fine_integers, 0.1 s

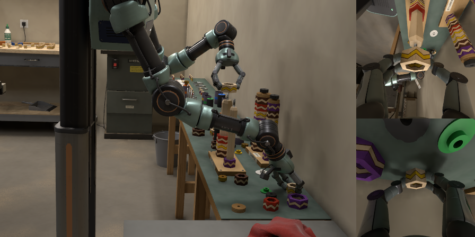R 628 -131 23, 48 31 -82, -55 83 -1, 34, tips 0 -25 145, 12 26 146, -12 26 146. L 420 175 295, 8 -57 -82, 99 13 0, 49, tips 0 33 145, 12 -34 146, -12 -34 146. Base. Camera 285 -1585 594, -3 97 -24, 100 4 5
62847,-13069,2336,-7373,24395,2238,3400,0,-2516,14478,1151,2609,14623,-1151,2580,14620,41956,17534,29510,17321,19836,-5438,4943,0,3298,14523,1152,-3358,14646,-1151,-3351,14635,0,0,0

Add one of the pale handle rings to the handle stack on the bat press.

62861,-13062,2321,-7375,24391,2223,1891,0,-314,13675,1151,707,14024,-1152,774,14110,41861,17481,26320,17380,19691,-5489,3421,0,963,13907,1152,-1473,14242,-1152,-1448,14232,-11,-9,1
